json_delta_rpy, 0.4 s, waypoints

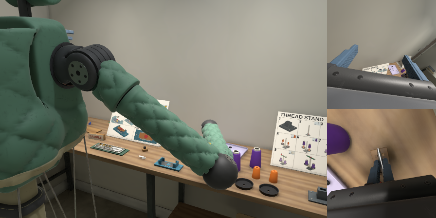R 619 -540 20, -9 -16 -98, -88 48 0, 9. L 759 457 679, 71 -69 -13, -63 -71 33, 110. Base. Camera -615 -808 711, 87 39 -29, 41 -91 -1

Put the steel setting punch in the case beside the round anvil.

{"right": {"position": {"x": -0.3, "y": -0.8, "z": 8.7}, "grip": 0.00}, "left": {"position": {"x": 0.1, "y": 0.0, "z": 0.0}}}
